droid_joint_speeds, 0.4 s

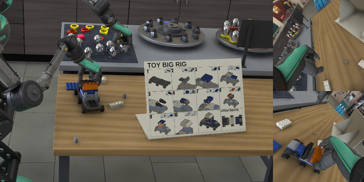R joints 37 10 -60 103 6 -87 53, 438 76 100, -1 2 -100, 98 18 -1, 39, tips 14 9 125, 14 82 125, 6 45 63, -10 43 56, -22 42 51. L joints 96 51 -102 99 55 -64 71, 579 218 196, -1 0 -100, -98 -21 1, 15, tips 15 -26 125, 15 -67 125, 6 -44 75, -10 -40 66, -22 -39 60. Torso joints 305. Base. Camera 350 -1650 969, 15 88 -46, 99 -12 8

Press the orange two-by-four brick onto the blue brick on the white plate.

[-0.02, 0.00, -0.02, -0.06, -0.01, 0.05, 0.00, 0.75, 0.006, 0.040, -0.018, 0.007, -0.038, -0.018, 0.000, 0.000, 0.000, 0.000, 0.000, 0.000, 0.000, 0.000, 0.000, 0.00, -0.01, 0.00, -0.02, 0.01, 0.01, -0.01, 0.85, 0.000, 0.000, 0.000, 0.000, 0.000, 0.000, 0.000, 0.000, 0.000, 0.000, 0.000, 0.000, 0.000, 0.000, 0.000, 0.000, 0.000, 0.000, 0.000]
